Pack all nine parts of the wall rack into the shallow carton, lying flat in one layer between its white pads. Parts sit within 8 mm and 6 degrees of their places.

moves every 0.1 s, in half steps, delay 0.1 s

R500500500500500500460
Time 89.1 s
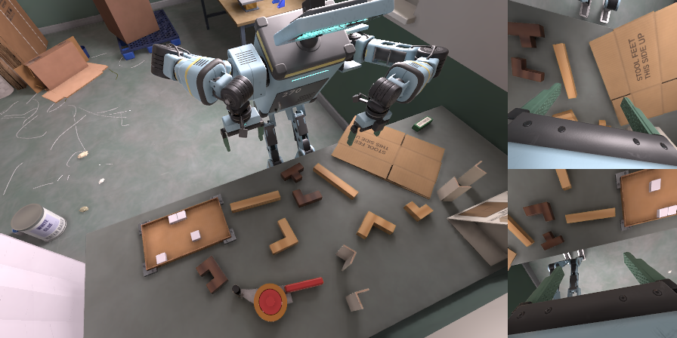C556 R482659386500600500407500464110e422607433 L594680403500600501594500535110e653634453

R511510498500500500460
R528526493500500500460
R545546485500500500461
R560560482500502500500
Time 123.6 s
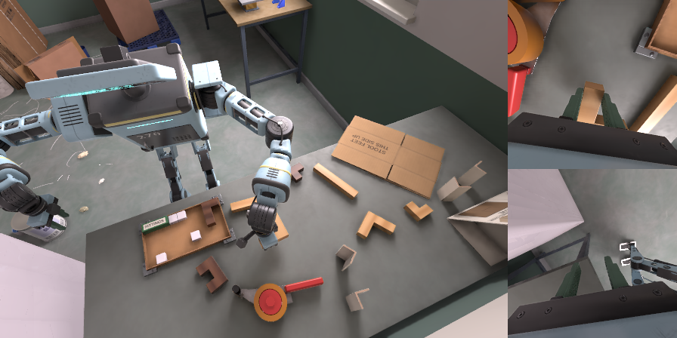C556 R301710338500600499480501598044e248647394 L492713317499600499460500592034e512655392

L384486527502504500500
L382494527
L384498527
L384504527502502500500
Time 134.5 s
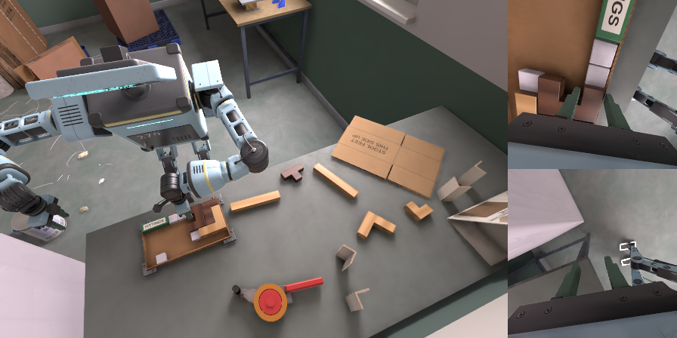C556 R301710338500600499480501598044e248647394 L416726354500600501464499593044e491665376

L506464501500498500500
L541466499500488500500
L580478497500474500511
L606488500500464500500
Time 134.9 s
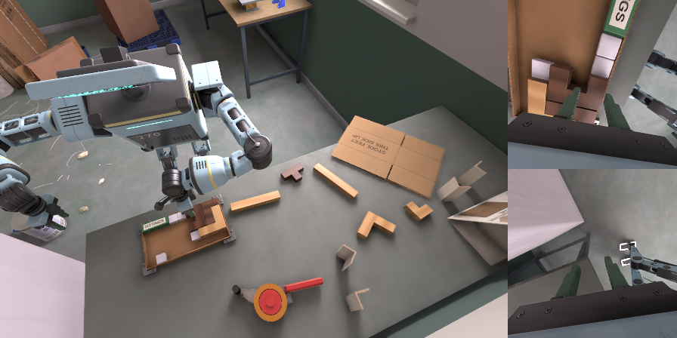C556 R301710338500600499480501598044e248647394 L423720354500600501458499591045e494661377

L617492502500460500500
L621494504500458500500
L621494506500458500500e573486583
L622494510500458500500e566484588
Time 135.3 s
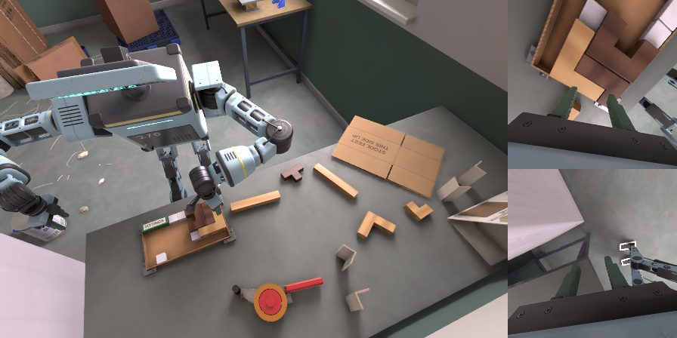C556 R301710338500600499480501598044e248647394 L448719354499600500432499573055e512659392

L622494512500458500500e556488589
L619494514502458500500e548490587
L619494518500456500500e540490588
L620494520500456498500e532492585
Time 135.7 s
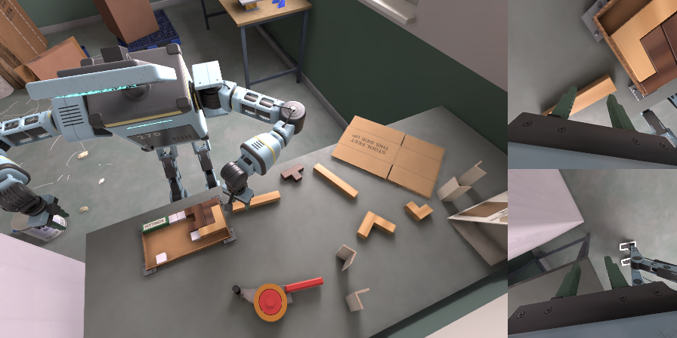C556 R301710338500600499480501598044e248647394 L475717356499600501412498548055e525656412

L620496524500458498500e526490584
L619498526500458500500e521490581
L617496528500458500500e514488571
L616496532500458498500
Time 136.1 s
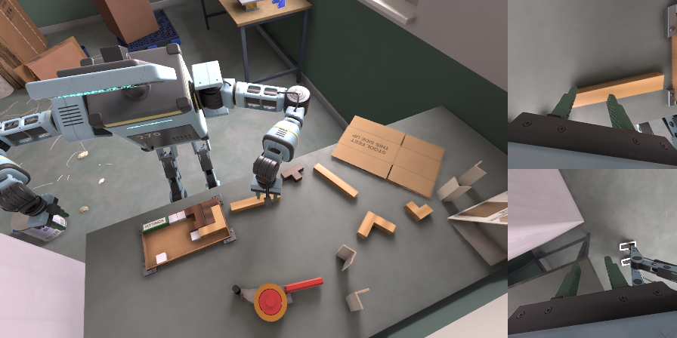C556 R301710338500600499480501598044e248647394 L502716362499600500401499516055e532654431

L616496536500458498500
L615500540500458500500
L615500540500458500500
L614500544500458500500
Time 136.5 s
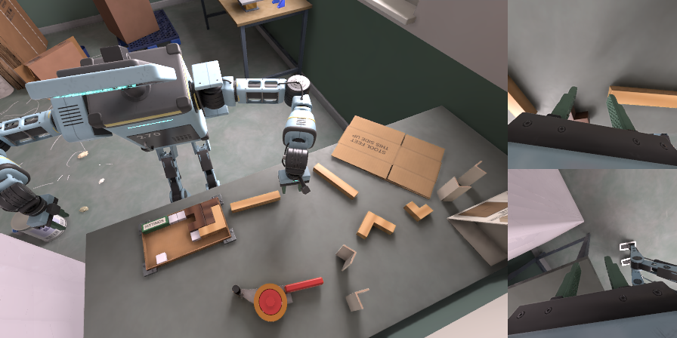C556 R301710338500600499480501598044e248647394 L528716369499600500401499483055e533653445

L612502545500458500500
L612504547500458498500
L607506551500458498500
L597508549500462500500
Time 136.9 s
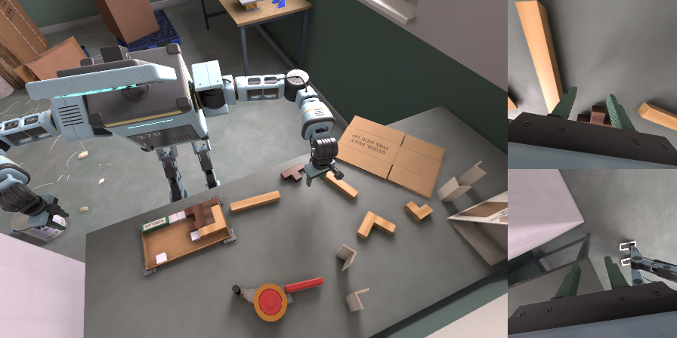C556 R301710338500600499480501598044e248647394 L553717379499600500412499453055e533652453

L586512545500468500500
L565518533500476498500
L543520523500484498500
L520514512502492500500
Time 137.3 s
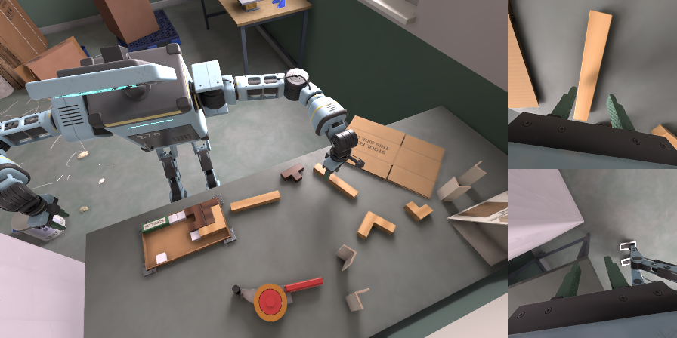C556 R301709338500600499480501598044e248647394 L569720388499600500425499434055e533652455

hold
L500502498500500498500
hold
hold
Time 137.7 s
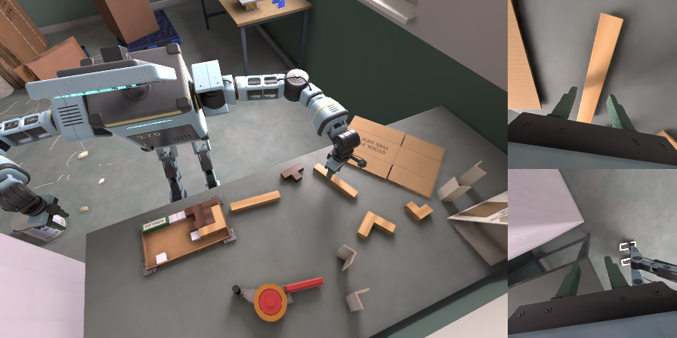C556 R301710338500600499480501598044e248647394 L571721389499600500426499432055e533652454

L498512502
L498524502500500500491
L498528502
L500524500
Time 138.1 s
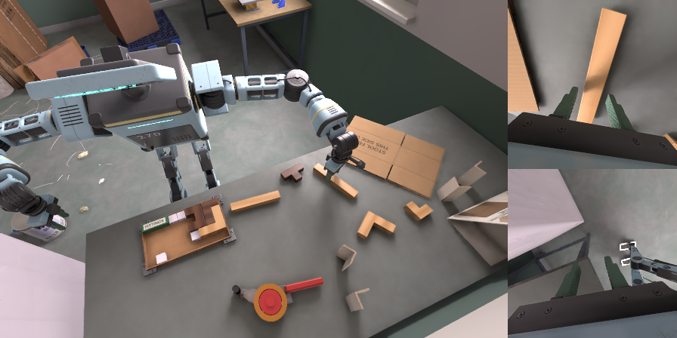C556 R301710338500600499480501598044e248647394 L571725389499600500426499432046e533653454

L500516500
L500508500
L500504500
hold
